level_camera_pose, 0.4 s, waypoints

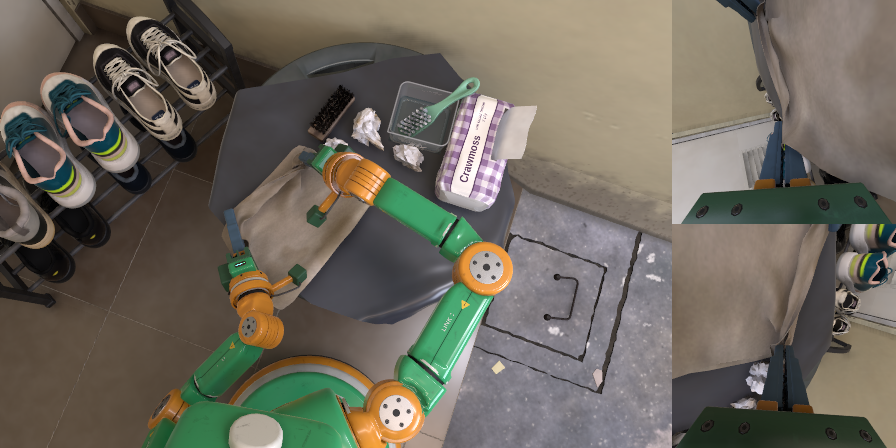R -50 983 342, -42 80 43, -68 -59 44, 2. L -184 995 237, -31 39 87, 13 92 -37, 2. Camera 1475, 0 98 22, 100 0 0
R488746336458580543432441544002 L454749309469539587513592463002

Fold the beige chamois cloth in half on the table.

R488745336458580543433441545027 L454749309469539587513592463000
